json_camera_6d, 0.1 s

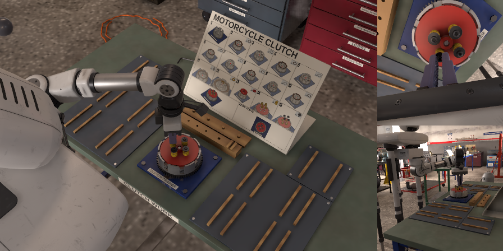R -46 35 1191, 0 65 76, 8 76 -65, 9. Base. Camera 1026, 0 -65 -76
{"arm": {"position": [-0.046, 0.035, 1.191], "rotation": [0.997, -0.061, 0.052, 0.080, 0.756, -0.650], "gripper": 0.009}, "base": [0.000, 0.000, 0.000]}

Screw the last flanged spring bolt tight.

{"arm": {"position": [-0.046, 0.036, 1.191], "rotation": [0.998, -0.051, 0.043, 0.067, 0.755, -0.652], "gripper": 0.024}, "base": [0.000, 0.000, 0.000]}
